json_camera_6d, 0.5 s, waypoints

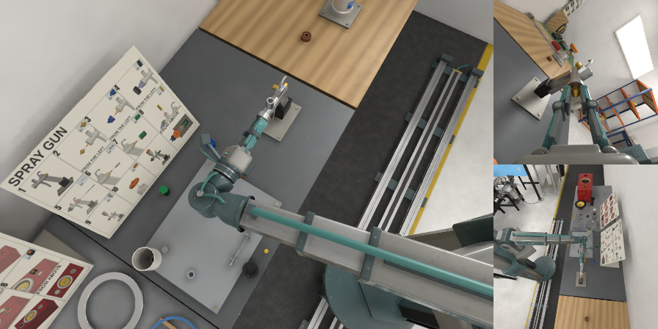R 29 -99 763, 54 -80 27, 45 0 -89, 16. Base. Camera 856, 0 -32 -95
{"arm": {"position": [0.029, -0.099, 0.763], "rotation": [-0.716, -0.598, -0.359, 0.447, 0.001, -0.894], "gripper": 0.016}, "base": [0.000, 0.000, 0.000]}

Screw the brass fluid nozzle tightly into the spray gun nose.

{"arm": {"position": [0.030, -0.100, 0.763], "rotation": [-0.447, -0.537, -0.716, 0.717, 0.264, -0.645], "gripper": 0.000}, "base": [0.000, 0.000, 0.000]}
